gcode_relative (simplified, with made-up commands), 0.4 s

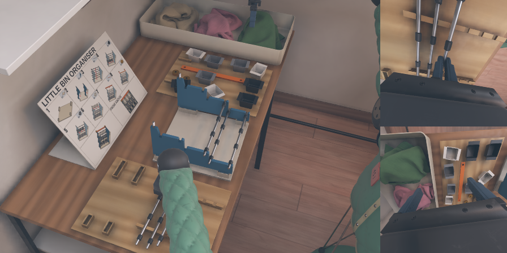R 560 -689 259, 0 0 -100, 0 100 0, 110. L 717 90 58, 0 0 -100, -98 19 0, 7. Camera 553 723 1105, 12 -67 -73, -98 -18 0

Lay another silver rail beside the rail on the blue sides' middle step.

T1 G91 G1 X-0.4 Y-0.5 Z-0.1
T2 G91 G1 X-3.1 Y-47.1 Z73.3 A0.1 B0.0 C0.5 S0.0
